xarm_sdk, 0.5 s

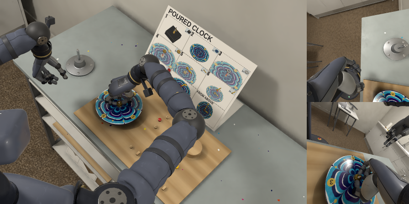R 582 -178 37, -1 2 -100, -22 97 2, 7, tips 17 31 106, 18 63 107, 7 44 65, -10 40 58, -21 40 53. L 599 37 146, -5 -57 -82, -7 -81 58, 32, tips 15 -23 124, 24 -70 125, 6 -70 125, -10 -41 66, -22 -39 60. Base. Camera -191 -281 1112, 60 -2 -80, 5 -100 6
right.set_servo_cartesian([582.3, -178.1, 37.1, 178.6, -0.2, -167.0])
right.set_gripper_position(65)
right.move_thumb(17.2, 30.9, 106.1)
right.move_index(18.1, 62.7, 107.4)
right.move_middle(6.6, 43.8, 65.5)
right.move_ring(-9.6, 40.3, 57.9)
right.move_little(-21.4, 39.9, 52.9)
left.set_servo_cartesian([598.7, 36.7, 146.5, 144.8, 0.2, -4.8])
left.set_gripper_position(287)
left.move_thumb(14.6, -22.6, 124.0)
left.move_index(23.6, -69.8, 125.0)
left.move_middle(6.2, -70.3, 125.3)
left.move_ring(-10.1, -40.7, 65.9)
left.move_little(-21.5, -39.4, 59.5)
base.move(0.0, 0.0, 0.0)

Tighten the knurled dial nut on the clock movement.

right.set_servo_cartesian([583.0, -179.5, 37.9, 178.1, 0.2, -215.0])
right.set_gripper_position(0)
right.move_thumb(17.6, 35.6, 104.0)
right.move_index(18.9, 56.7, 104.8)
right.move_middle(6.6, 44.8, 62.3)
right.move_ring(-9.7, 41.2, 56.6)
right.move_little(-21.2, 40.6, 51.3)
left.set_servo_cartesian([598.7, 36.9, 146.8, 144.8, 0.2, -4.8])
left.set_gripper_position(286)
left.move_thumb(14.5, -22.8, 124.0)
left.move_index(23.6, -69.8, 124.9)
left.move_middle(6.2, -69.8, 125.2)
left.move_ring(-10.1, -40.8, 65.3)
left.move_little(-20.9, -39.5, 58.9)
